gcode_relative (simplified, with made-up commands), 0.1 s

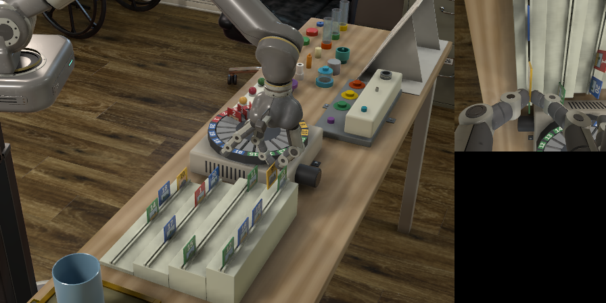R 690 -155 202, 0 0 -100, -91 42 0, 0, tips 0 -12 175, 30 114 165, 0 8 178, -30 114 165. Base. Camera 678 -1537 1104, -6 84 -54, 100 7 0

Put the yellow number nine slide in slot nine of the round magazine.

G91 G1 X2.6 Y20.0 Z10.4 A0.1 B0.2 C-3.4 S0.0
M100 (index) 0.0 -3.0 1.0
M100 (ring) 0.0 -2.7 0.9
